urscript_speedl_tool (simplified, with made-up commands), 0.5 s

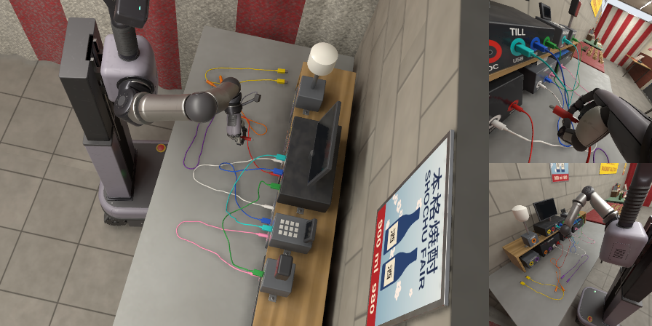R 113 1628 845, 41 90 -12, -28 0 -96, 1, tips 15 28 90, 15 47 92, 6 38 53, -9 36 46. Base. Camera 1816, 6 91 42, 100 -7 0

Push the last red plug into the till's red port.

speedl(in_tool([0.119, 0.000, 0.031, 0.00, 0.00, 0.00]), a=5)
rq_move(255)
set_thumb([0.002, 0.014, -0.013])
set_index([0.004, -0.010, -0.013])
set_middle([0.000, 0.000, 0.000])
set_ring([0.000, 0.000, 0.000])
set_base([0.000, 0.000, 0.000])
